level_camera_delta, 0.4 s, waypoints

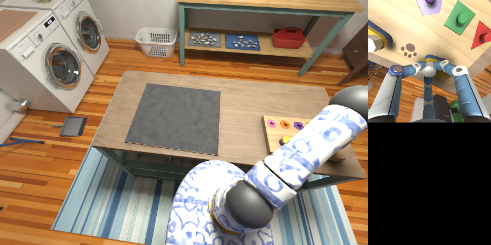R 674 686 312, 0 100 0, 99 0 -14, 22, tips 0 -19 146, 15 9 146, -20 7 147. Base. Camera 777, 0 85 52, 100 0 0

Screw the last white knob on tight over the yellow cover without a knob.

R503501500500599500485t500518492i479494489m524492488 B500500500
